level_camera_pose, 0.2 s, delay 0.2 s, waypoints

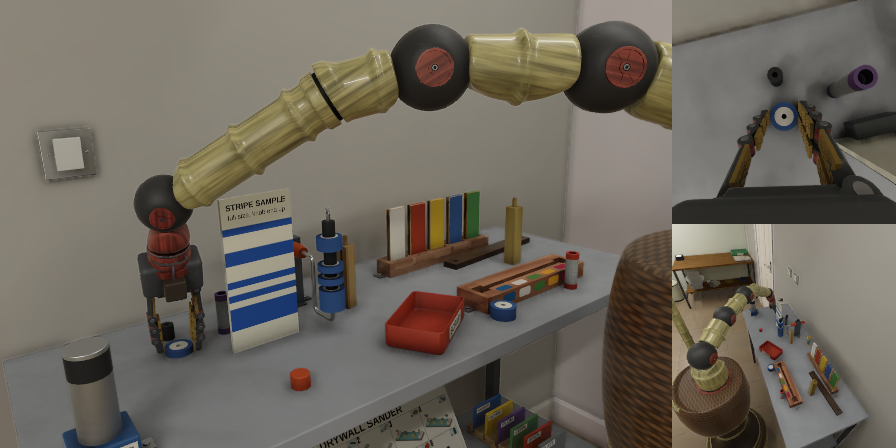R -292 413 854, -14 93 35, 92 -1 40, 47. Camera 442, -1 25 97, 100 4 0
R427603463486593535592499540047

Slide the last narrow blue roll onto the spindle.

R427601464486593535592499540042
